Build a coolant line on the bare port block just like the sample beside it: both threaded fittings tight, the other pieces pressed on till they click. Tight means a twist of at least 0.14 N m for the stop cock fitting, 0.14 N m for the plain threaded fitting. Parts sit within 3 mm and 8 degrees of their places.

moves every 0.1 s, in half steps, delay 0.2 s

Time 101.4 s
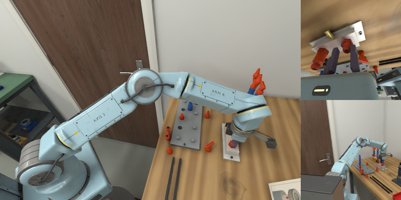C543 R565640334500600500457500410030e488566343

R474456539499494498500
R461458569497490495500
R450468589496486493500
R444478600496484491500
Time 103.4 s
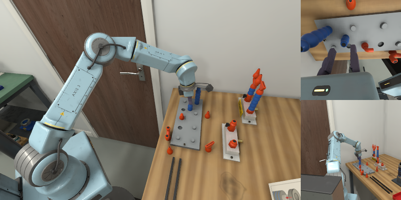C543 R533636389517598497486500401039e452553379

R500548500e513522507
R501538502502500500500e510522509
R501526506502500500492e507516506
R501514506
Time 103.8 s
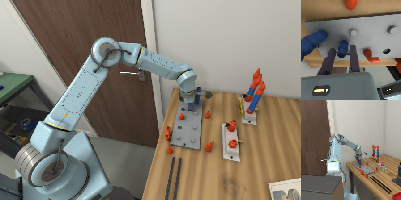C543 R533646389517598497486500401039e455557380

R500508508
R501504506
hold
hold
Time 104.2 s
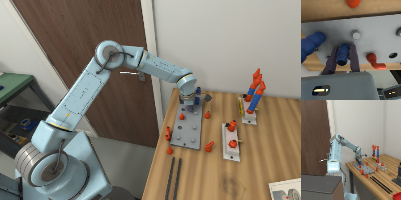C543 R534649390517599498486500401031e455559381

R500500500500500500469
hold
hold
hold
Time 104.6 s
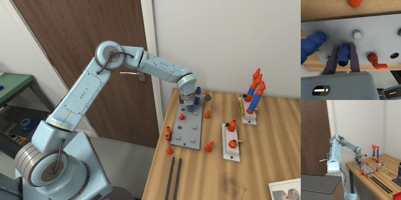C543 R534650391517599498486500401026e455559381

hold
hold
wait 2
R500486500
R500468500
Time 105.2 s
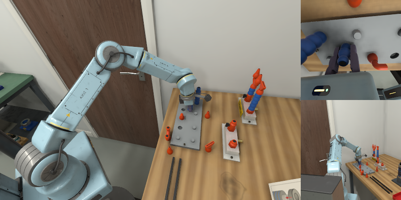C543 R534650391517599498486500401025e455559381

R502444499
R511428490
R540430460500498500500
R570444430
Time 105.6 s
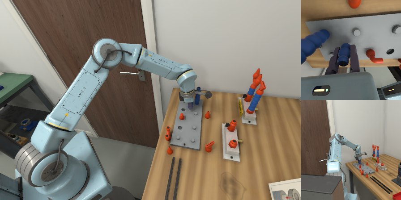C543 R534641390517599498486501401025e453554378

R586460415500498502500
R586466411500496500500
R589472410500496500500
R588478412500496500500
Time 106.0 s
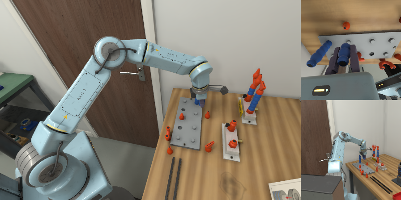C543 R549629376517599498488500401025e466553367

R577492424
R560502438
R532504467
R511502490
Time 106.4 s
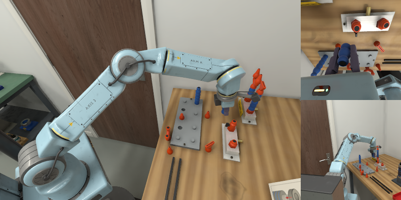C543 R567626358517599499490500401025e480560354

hold
hold
hold
R502502499
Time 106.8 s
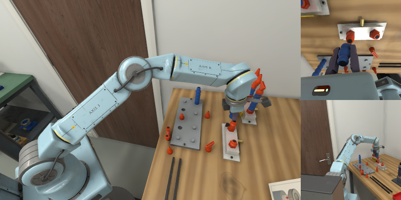C543 R570626355517599499490500400025e481561353

R503504495
R504506491
R504506491
R503508495
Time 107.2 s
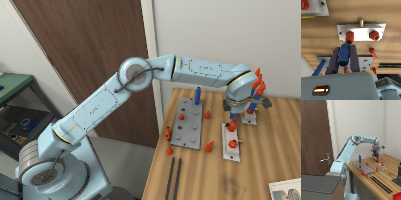C543 R570627354517599499490500400025e482562352

R503510497
R501512496
R501512496
R500510498
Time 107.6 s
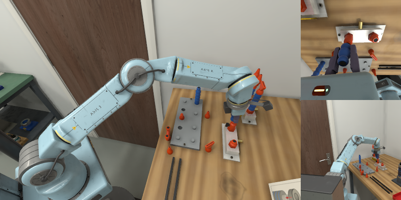C543 R571629353517599499490500401025e482563352

R500510500
R500516500
R500520500
R500524500
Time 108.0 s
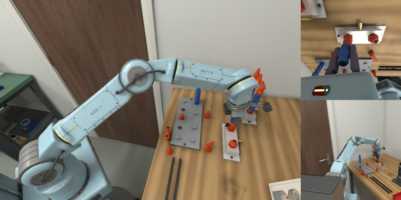C543 R571630353518598499490501401025e483563352

R500528500
R500532500
R500534500
R501526504
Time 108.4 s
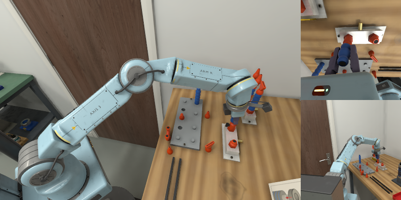C543 R571631352518598499490501401025e483564352

R497516503
R497518503
R497520503
R497524503
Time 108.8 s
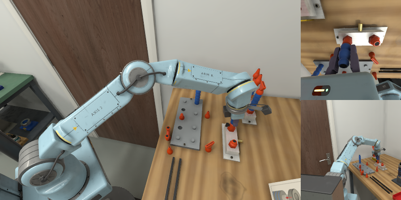C543 R571633352518598499490501401025e483564352

R497526503
R497528503
R499530504497498503500
R499534504
R501502502500500500500
R500502502500500502500
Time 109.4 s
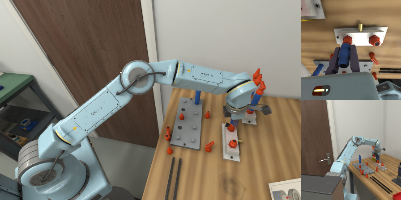C543 R571633352518598500490501400025e483565352

hold
hold
hold
hold
R497502503498500501500
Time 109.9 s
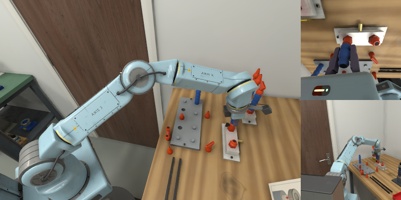C543 R571632352518598499490501400025e483564352

R497500503
hold
R497500503
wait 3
R497498505
R497500505502498500500
R497506505
R497510505
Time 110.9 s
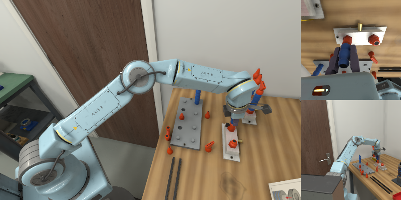C543 R571632352517598498490500401025e483564352

R497512505
R497514505
R497514505
R497516505
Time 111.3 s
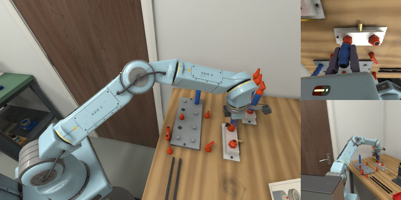C543 R571632352518598499490501400024e483564352

R497520505
R497522505
R497524505
R497526505
R497528505
R497530505
R497534505
R497536505
R497538505
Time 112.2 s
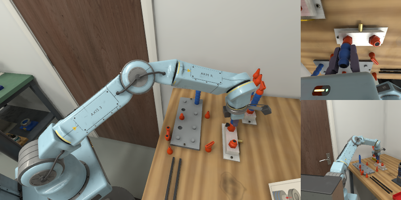C543 R571633352519598500490502400024e483564352

R497540505
R504502501500500500500
hold
R501504502
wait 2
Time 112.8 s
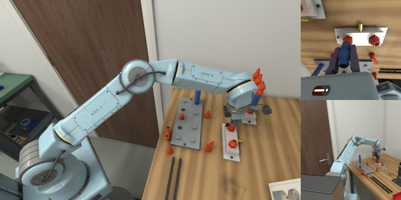C543 R571632352519598500490502400025e483564352

hold
R501502502
R501500502
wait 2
R501500502500500500500
R499498504498500501500
R499502504497500503500
R499506504
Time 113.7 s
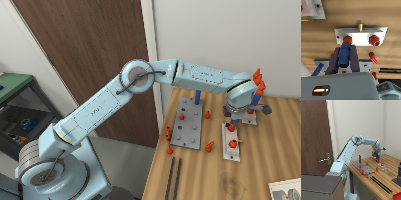C543 R571632352518598500490501400025e483564352

R499510504
R499512504
R499514504500500500500
R499516504
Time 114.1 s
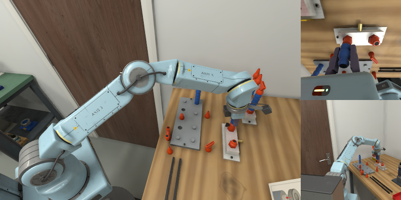C543 R571632352517598499490500401025e483565352

R499518504
R499518504
R499522504
R499524504
R499526504
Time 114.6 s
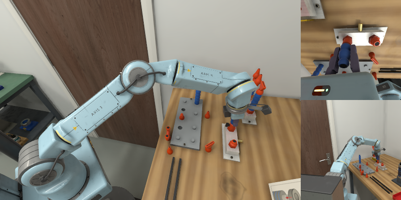C543 R571633352518598499490501401024e483565353

R499528504
R499532504
R499534504
R499536504
R499538504
R499542504
R499544504
R499546504
R499548504
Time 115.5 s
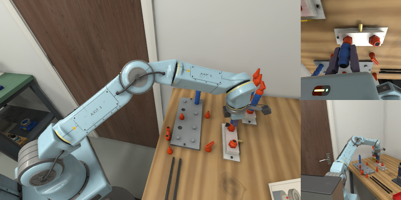C543 R571633352519598500490502401025e483565353

R501504502497500503500
hold
hold
hold
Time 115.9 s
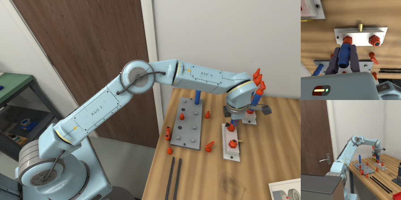C543 R571633352518598499490501401025e483565353

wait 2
R497502503500500502500
R497500503
R499500504
hold
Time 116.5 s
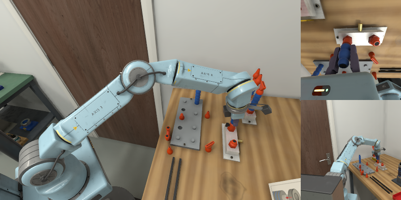C543 R571632352517598498490500401025e483565353

hold
R497498503
R497498505
R497500505502498500500
R497504505
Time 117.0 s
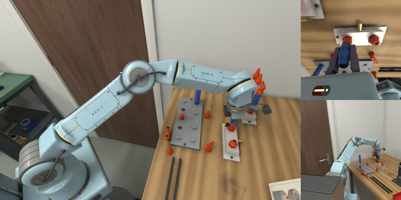C543 R571632352517598498489500401025e483565353

R497508505
R497510505
R497512505
R497514505
R497516505
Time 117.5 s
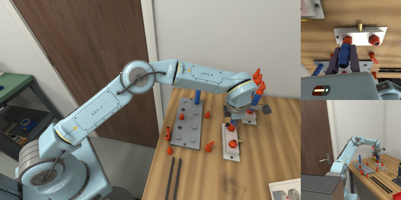C543 R571633352518598499490501401024e483565353

R497518505
R497520505
R497522505
R497524505
R497526505
R497530505
R497532505
R497534505
R497536505
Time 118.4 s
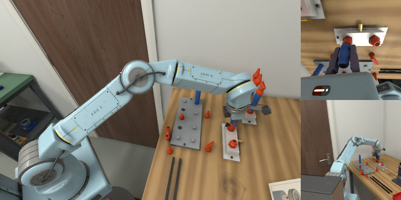C543 R571633352519598500490502401024e483565353

R497540505
R497542505
R497544505
R497546505
R504504501500500500500
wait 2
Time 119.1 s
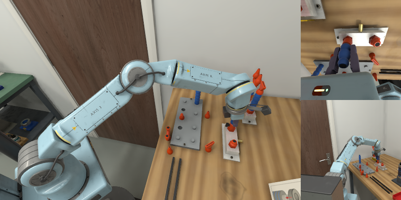C543 R571633352519598501490502401025e483564352

hold
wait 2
R503502503
R503500503
hold
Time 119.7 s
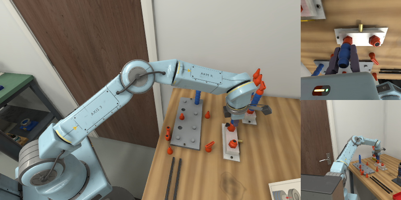C543 R571632352519598500490502401025e483564352

hold
R500500500500500500500
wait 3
R502502500500500500510
R502502500500500500506
hold
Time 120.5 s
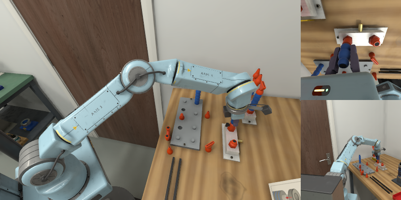C543 R571632352519598500490502400025e483564352

hold
hold
R500498500
R499498498
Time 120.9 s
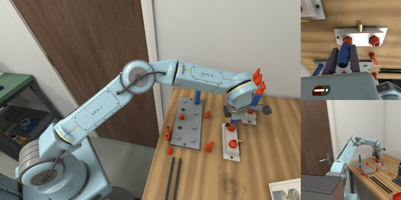C543 R571633352519598500490502401031e483564352

hold
hold
hold
hold
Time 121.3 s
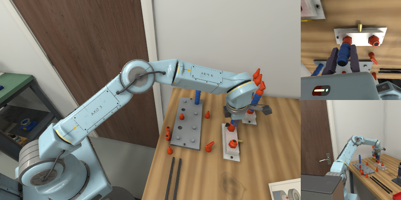C543 R571632352519598500490502401031e483564352

R501500502500500500469
hold
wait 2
R500502500
R500506500
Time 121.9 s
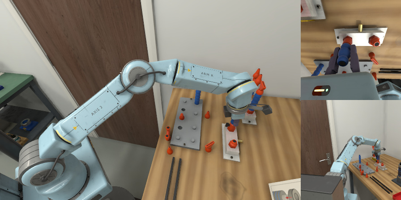C543 R571632352519598500490502401025e483564352

R500508500
R500512500500500500500
R500516500
R500520500
R500522500
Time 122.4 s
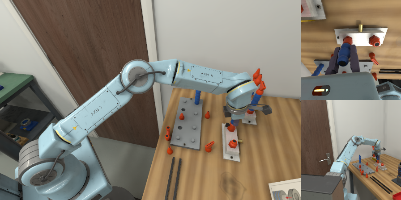C543 R571632352520598501490503401025e483564352

R500524500
R500528500
R500530500
R500532500
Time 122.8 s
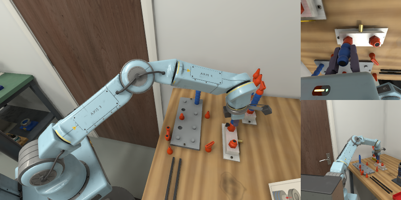C543 R571633352520598501490503401025e483564352

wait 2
R500522500
R500512500
R500504500
R500496500
hold
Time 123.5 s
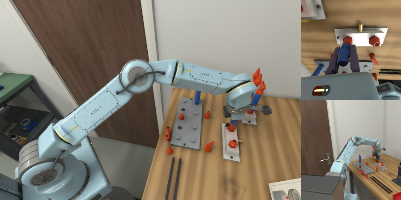C543 R571633352519598500490502401025e483564353

hold
R500496500500500500512
hold
hold
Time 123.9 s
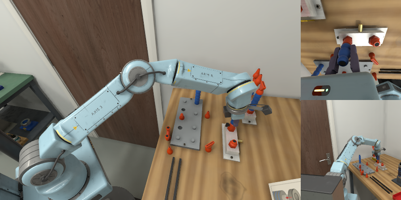C543 R571632352519598500490502401027e483564353

R500500500
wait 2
R499494496
R498482491
R498456491498500500500
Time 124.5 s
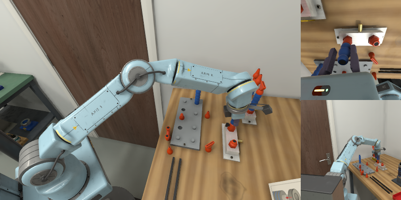C543 R571631352519598500490502401037e482563352

R498434501
R484424531498498501500
R467432560499496506500
R455452588500494510500
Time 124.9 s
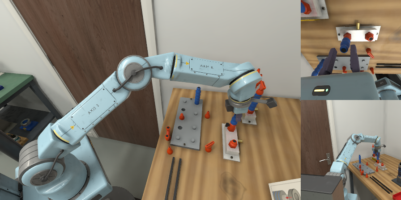C543 R570619353519598499491501400037e480558352

R448478601501494513503
R446494607501492515500
R444502606501490515500
R444508606499492512500
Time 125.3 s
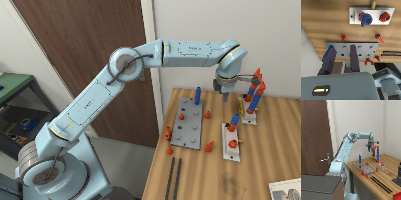C543 R559612374510599500496500400040e474556359

R447514603499492512500
R454522590500494510500
R467526564501498506500
R482516535
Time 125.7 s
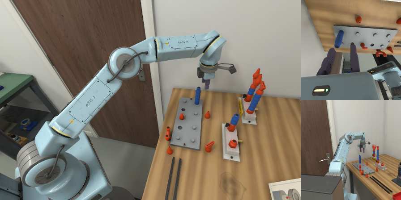C543 R547615396501600500502500400040e471561367

R493506513
hold
hold
R501514496
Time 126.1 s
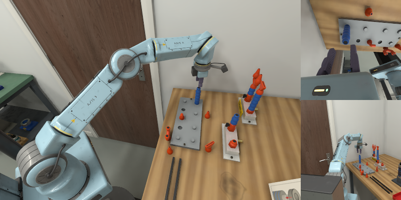C543 R545617400500600500502500400040e470562369

R502530492500498500500
R499542494
R500546498
R500552500
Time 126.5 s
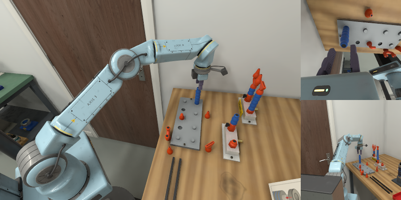C543 R545623399500600500503500400040e469563370

R500550500
R500540502
R501524504500500500491
R501514506
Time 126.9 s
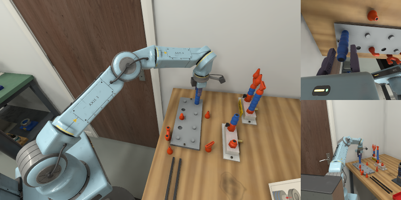C543 R545633400500600500503500400040e470567373

R500508508
R499504506
R500502502
hold
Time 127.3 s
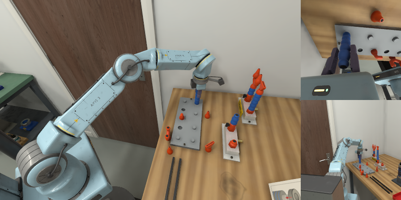C543 R545635401500600500503500400031e470569373

R500500500500500500469
hold
hold
hold
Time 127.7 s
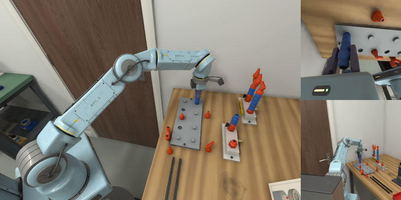C543 R545635401500600500503500400025e470569373

hold
hold
R500486500
R501470496
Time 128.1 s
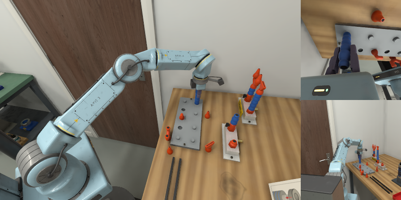C543 R545635401500600500503500400024e470569373

R507456479
R514452456
R525454422e510460459
R530464398500498500500e516458450
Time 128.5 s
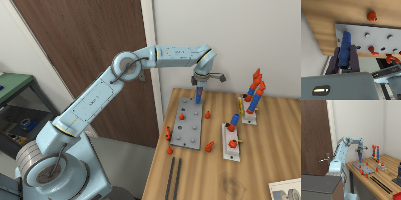C543 R546627396500600500503500400024e470564370

R534470383
R534476381500498500500
R534478381500496500500
R536480381
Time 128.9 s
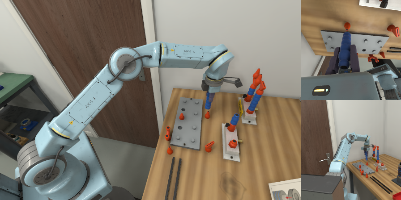C543 R553620372500600500504500400024e474556359

R537484377500498502500
R533490385
R530498400500498500500
R523504419
